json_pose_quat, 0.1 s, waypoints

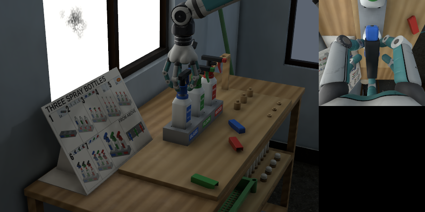R 676 102 229, -1 0 -100, -61 79 0, 53, tips 0 -34 147, 33 -11 147, 20 28 147, -20 28 147, -33 -11 147. Base. Camera -51 1645 882, 43 -81 -40, -88 -47 1
{"arm": {"position": [0.676, 0.102, 0.229], "rotation": [0.003, 0.320, -0.947, -0.001], "gripper": 0.053, "thumb": [0.000, -0.034, 0.147], "index": [0.033, -0.011, 0.147], "middle": [0.020, 0.028, 0.147], "ring": [-0.020, 0.028, 0.147], "little": [-0.033, -0.011, 0.147]}, "base": [0.000, 0.000, 0.000]}

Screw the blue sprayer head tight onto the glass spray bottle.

{"arm": {"position": [0.677, 0.101, 0.225], "rotation": [0.002, 0.320, -0.947, 0.000], "gripper": 0.027, "thumb": [0.000, -0.020, 0.147], "index": [0.019, -0.006, 0.147], "middle": [0.011, 0.016, 0.147], "ring": [-0.012, 0.017, 0.147], "little": [-0.019, -0.006, 0.147]}}
